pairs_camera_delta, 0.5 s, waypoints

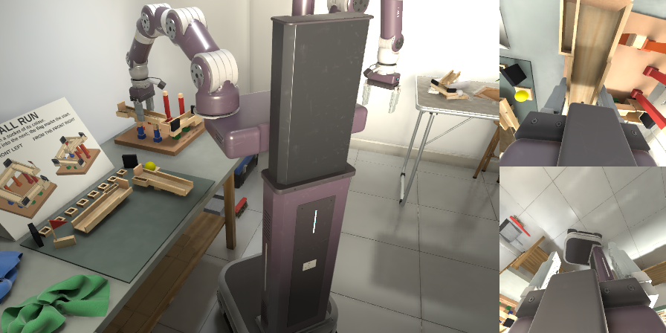R 469 -223 1264, 0 86 52, 69 37 -62, 94. L -422 -209 1411, 0 85 52, 37 -48 79, 55. Base. Camera 690, 0 -85 -52

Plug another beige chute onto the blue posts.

R: position x=+0 y=+0 z=+0 | L: position x=+0 y=+11 z=+8 grip=-10
